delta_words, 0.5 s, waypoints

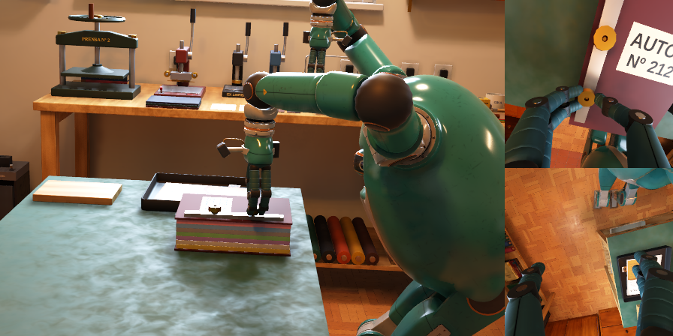R 189 257 1961, 0 100 0, -21 0 -98, 126, tips 0 -75 146, 12 74 147, -12 74 147. L 26 440 1397, -1 100 0, -21 0 98, 14, tips 0 15 144, 12 -17 145, -12 -16 145. Base. Camera 538, 1 25 97, 100 -5 0

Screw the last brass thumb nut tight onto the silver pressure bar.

R left 1 near 1 tipaway 0 L right 2 near 2 cw 61 close 14t500470482i500525489m500525488 B500500500
